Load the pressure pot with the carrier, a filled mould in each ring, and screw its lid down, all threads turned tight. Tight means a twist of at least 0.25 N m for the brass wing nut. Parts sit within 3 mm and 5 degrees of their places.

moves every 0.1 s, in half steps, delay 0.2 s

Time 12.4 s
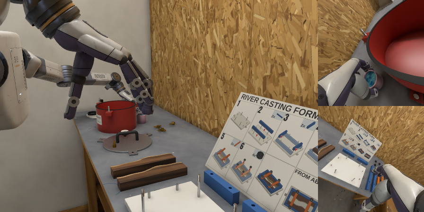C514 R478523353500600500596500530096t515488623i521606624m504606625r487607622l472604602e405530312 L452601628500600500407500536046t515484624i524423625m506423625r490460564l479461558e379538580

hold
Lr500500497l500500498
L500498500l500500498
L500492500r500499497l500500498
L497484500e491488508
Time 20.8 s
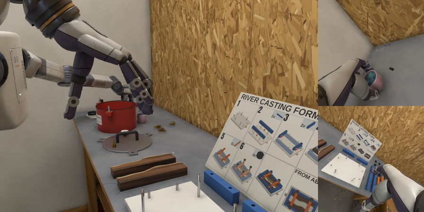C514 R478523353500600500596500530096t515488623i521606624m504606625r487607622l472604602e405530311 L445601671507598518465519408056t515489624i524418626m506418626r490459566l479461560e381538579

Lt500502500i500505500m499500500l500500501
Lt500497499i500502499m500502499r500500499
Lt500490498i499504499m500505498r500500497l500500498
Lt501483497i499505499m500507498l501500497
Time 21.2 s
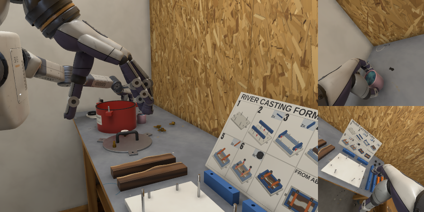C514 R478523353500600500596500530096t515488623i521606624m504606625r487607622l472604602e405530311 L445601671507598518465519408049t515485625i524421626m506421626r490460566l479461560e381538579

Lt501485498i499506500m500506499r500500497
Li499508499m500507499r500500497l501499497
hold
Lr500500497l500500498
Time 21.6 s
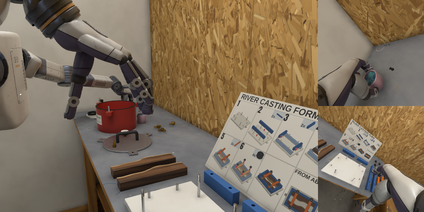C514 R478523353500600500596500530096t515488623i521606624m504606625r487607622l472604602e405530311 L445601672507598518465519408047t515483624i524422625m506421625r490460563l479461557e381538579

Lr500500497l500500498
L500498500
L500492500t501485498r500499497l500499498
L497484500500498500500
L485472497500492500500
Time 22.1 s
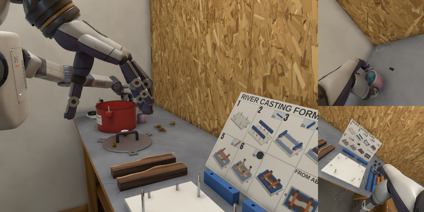C514 R478523353500600500596500530096t515488623i521606624m504606625r487607622l472604602e405530311 L445601671507598518465519408046t515484624i524422625m506422625r490460559l479460554e381538579

L467466492500484500500r500499499l500499498
L439468487502472499500
L415476481502462499500
L400482478500454500500r499499499e410462514
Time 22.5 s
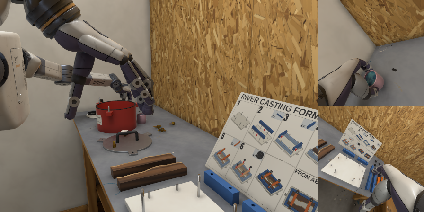C514 R478523353500600500596500530096t515488623i521606624m504606625r487607622l472604602e405530311 L443596671506598518469519407046t515483624i524422625m506422625r490459557l478459552e375537581

L397484478500452500500
L406492480500456500500
L420500484498462501500
L446506489498474501500
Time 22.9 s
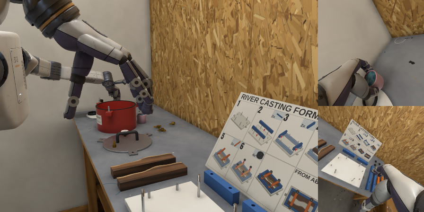C514 R477523353500600500596500530096t515488623i521606624m504606625r487607622l472604602e405530311 L425592667501598520497520402046t515483624i524422625m506422625r490457556l478458551e358530584

L469508495498486501500
hold
L497502500
hold
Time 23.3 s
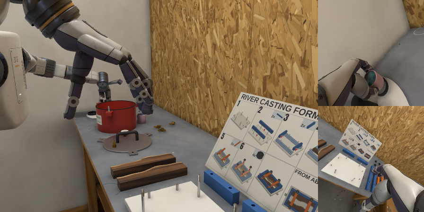C514 R477523353500600500596500530096t515488623i521606624m504606625r487607622l472604602e405530311 L413593665497598520515520403046t515483624i524422625m506422625r489457556l478458551e352527584

hold
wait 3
L500500500497498500500
hold
L500502500493500498500
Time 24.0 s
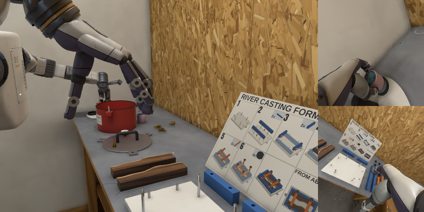C514 R478523353500600500596500530096t515488623i521606624m504606625r487607622l472604602e405530312 L413593665497598520515520403046t515483624i524422625m506422625r489457556l478458551e352527584

L500504500489502499500
L500508500489500499500
L501510502489500499500
L501516502
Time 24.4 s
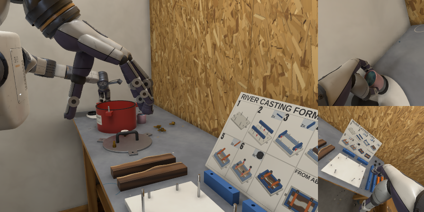C514 R478523353500600500596500530096t515488623i521606624m504606625r487607622l472604602e405530311 L412594665497599514515514402046t515483624i524422625m506422625r489457556l478458551e353528584

L500520500494500500500
L499520498
L500514500t501489499i500505500m500505499
Lt500496500i500502500m500502500
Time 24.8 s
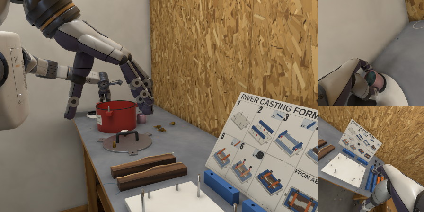C514 R478523353500600500596500530096t515488623i521606624m504606625r487607622l472604602e405530311 L413597665498600509516510402046t515483624i524422625m506422625r489457556l478458551e355529584

Lt500501500i500499500m500499500
Lt500503500i500497500m500497500
L500500500t500505500i500495500m500495500
Lt500509500i500492500m500492500r500500503l500502504
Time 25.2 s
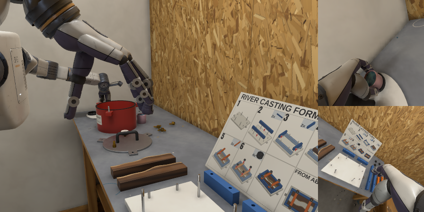C514 R478523353500600500596500530096t515488623i521606624m504606625r487607622l472604602e405530312 L413599665498600509516509402049t515485625i524421625m506421625r489457556l478458551e355530584

Lt500507500i500494500m500494500r500501504l500501503
Lt500504500m500497500r500502507l501502506
Lr500501504l501500503
Lr500499503l500500503
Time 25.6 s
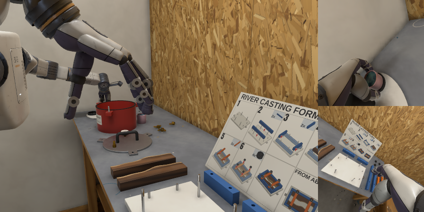C514 R478523353500600500596500530096t515488623i521606624m504606625r487607622l472604602e405530312 L413599665498600509516509402064t515493625i524414625m506414625r490458559l478460554e355530584

Lt500499500r500500502l500500502
hold
Lr500500502
Lr500500502l501500501
L499490498
L500474497r500501501
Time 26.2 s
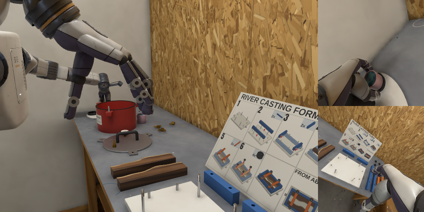C514 R478523353500600500596500530096t515488623i521606624m504606625r487607622l472604602e405530312 L413599665498600509516509402064t515493625i524414625m506414625r490459565l478460558e356530584

L500458494t500496500i500505500m500505500l500501501
L502454493
L500462494t500496500i500505500m500505500
L500480497t500496500i500503500m500503500
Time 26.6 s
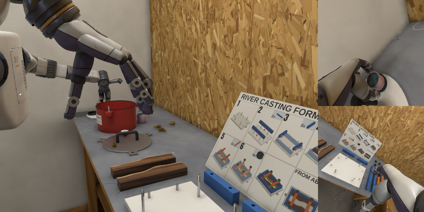C514 R478523353500600500596500530096t515488623i521606624m504606625r487607622l472604602e405530312 L413593664498600509516509402060t515491625i524416625m506416625r490460566l478461559e354529584

Lt500500499i500501500m500501500
Lt500495500i500503500m500503500r500500499l501499499
Lt500498500i500501500m500501500r501500500l501500500
Lt500495500i500503500m500502500r500500499l501500499
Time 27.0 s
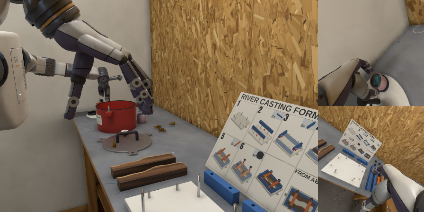C514 R478523353500600500596500530096t515488623i521606624m504606625r487607622l472604602e405530311 L413590663498600509516509402053t515488624i524420625m506420625r490460566l478461560e352526585

L502498499t500501500i500499500m500499500r500500501l500500501
L505496496500496500500t500501500i500499500
L506490492500490500500i500499500m500499500
L510484487499484498500e507516496
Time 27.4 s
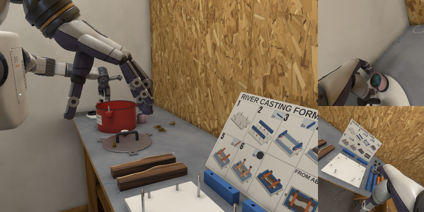C514 R478523353500600500596500530096t515488623i521606624m504606625r487607622l472604602e405530311 L413590663498600509516509402049t515485624i524421625m506421625r490460566l479461559e352526585

L506476482497480497500e509522498
L500476479497476497500e506528495
L493472480496470498500r500500499e510528494
L486474478495466497500e509532492
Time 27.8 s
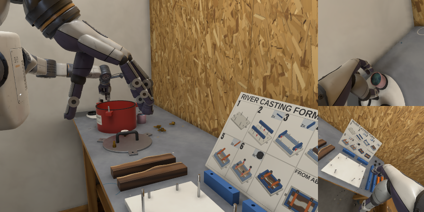C514 R478523353500600500596500530096t515488623i521606624m504606625r487607622l472604602e405530311 L414586660498600508527508404050t515486624i524421625m506420625r490460567l479461560e354529584

L479476476492466497500e505532490
L471478475493466498500e503530492
L466482479493468498500e503528492
L469486482494472500500e501522492
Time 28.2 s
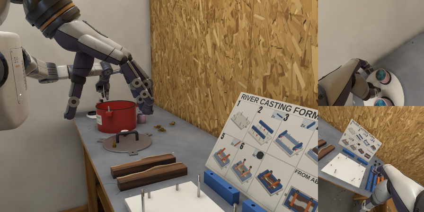C514 R478523353500600500596500530096t515488623i521606624m504606625r487607622l472604602e405530311 L411581656499600504547504412050t515486624i524421625m506420625r490460566l479461560e355534583

L475490487496478498500e500516494
L485494492497486500500e502512496
L492498497
L497500500
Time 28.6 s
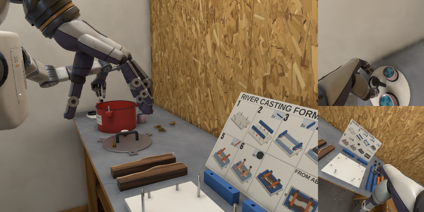C514 R478523353500600500596500530096t515488623i521606624m504606625r487607622l472604602e405530311 L406578652500600501562500422050t515486624i524421625m506420625r490460566l479461560e355539582

hold
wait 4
L500508500
L500516500
L502528499
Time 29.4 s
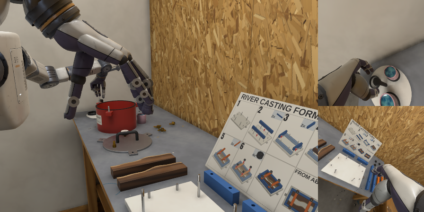C514 R478523353500600500596500530096t515488623i521606624m504606625r487607622l472604602e405530311 L405578652500600500563500422050t515486624i524421625m506420625r490460566l479461560e355539581

L502536499t500495500i500506500m500506500
L502534499i500510500m500510500
L500526500t500495500i500505500m500505500
Lt500496500i500505500m500505500
